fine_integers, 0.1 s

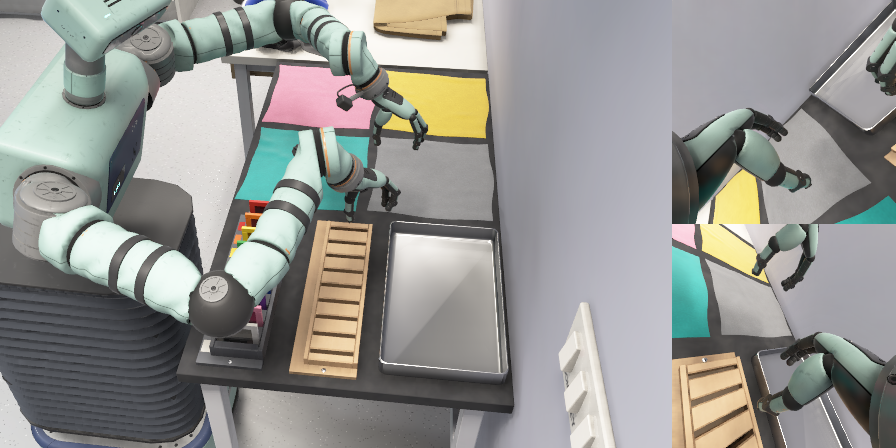R 578 -19 120, 2 1 -100, 82 57 2, 60, tips 12 3 105, 18 75 105, 4 75 105. L 619 143 151, -1 0 -100, -100 0 1, 60, tips 13 -3 105, 18 -75 106, 4 -76 105. Base. Camera 628 -935 973, -8 71 -70, 99 11 0
57817,-1941,11967,14591,27720,266,5954,1240,329,10474,1756,7541,10540,363,7545,10487,61868,14285,15096,22204,-22171,-62,5977,1269,-307,10476,1775,-7515,10558,353,-7574,10524,0,0,0

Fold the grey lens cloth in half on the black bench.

60131,-2500,11827,16540,26595,243,5964,1246,334,10475,1753,7561,10538,365,7564,10489,63197,14331,14224,22222,-22197,-31,6009,1287,-360,10466,1770,-7534,10556,351,-7592,10525,19,-1,2
